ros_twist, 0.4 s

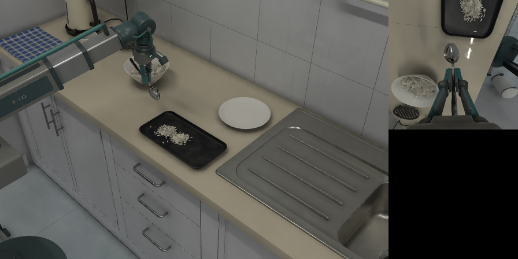R 671 -152 150, -1 5 -100, -99 -12 0, 5. Base. Camera -259 -1325 1131, 55 54 -64, 69 -72 -2

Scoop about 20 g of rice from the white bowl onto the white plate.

twist: {linear: {x: 0.051, y: 0.182, z: 0.009}, angular: {x: -0.45, y: -0.14, z: 0.49}}
gripper: {position: 0.000}
cmd_vel: {linear: {x: 0.000, y: 0.000}, angular: {z: 0.000}}
